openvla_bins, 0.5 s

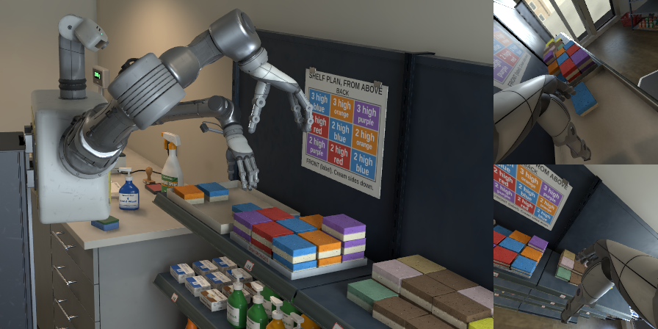R 66 -85 1613, -3 97 25, 95 -5 30, 104, tips 9 -10 133, 25 112 135, 7 113 135, -11 113 131. L -29 54 2333, -1 97 24, -47 -22 85, 104, tips 8 13 132, 25 -115 134, 7 -115 134, -11 -115 130. Base. Camera 733, 3 -97 -25

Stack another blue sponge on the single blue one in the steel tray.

128 128 128 128 128 128 255 128 128 128 128 128 128 128 128 128 128 128 128 75 121 205 128 129 129 255 128 128 128 128 128 128 128 128 128 128 128 128 128 128 128
